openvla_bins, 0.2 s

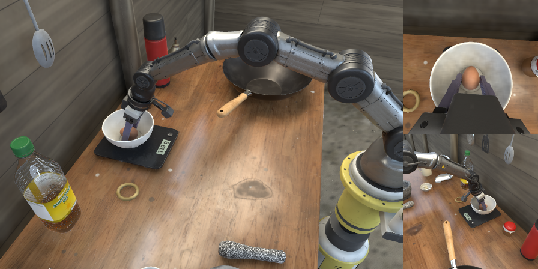R -217 -6 948, -35 58 74, 34 -66 67, 43. Camera 707, 0 -72 -70

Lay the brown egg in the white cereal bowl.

128 128 128 128 128 128 126
